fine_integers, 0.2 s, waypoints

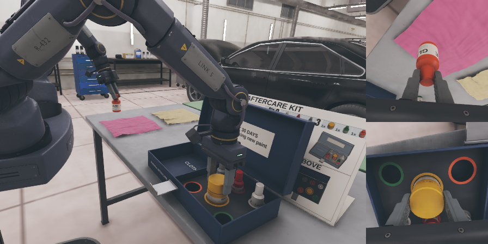R 533 -369 79, 0 0 -100, -14 99 0, 52. L 361 311 173, 32 -24 -91, 60 80 0, 22. Base. Camera 247 -770 403, 38 87 -32, 92 -39 4
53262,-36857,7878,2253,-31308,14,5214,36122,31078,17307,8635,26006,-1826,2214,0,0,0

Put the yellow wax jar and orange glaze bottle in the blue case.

53251,-36851,6419,2254,-31314,45,4218,36120,31079,17330,8638,26006,-1820,14,0,0,0
